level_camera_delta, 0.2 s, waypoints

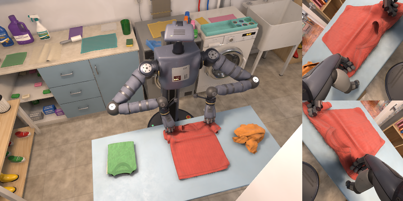R 52 1208 810, -12 97 19, 50 23 -83, 34, tips 15 22 124, 21 71 125, 4 72 125, -13 72 122, -28 74 109. L 315 1208 868, 2 97 23, 10 -23 97, 34, tips 15 -23 124, 21 -71 125, 4 -71 125, -13 -72 122, -28 -74 109. Base. Camera 1237, -5 75 66, 100 6 0

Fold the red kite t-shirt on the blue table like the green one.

R496499506504499502501t500500500i500500500m500500500r500499500l500500500 L501500508504501500501t500500500i500501500m500501500r500501500l500501500 B500500500
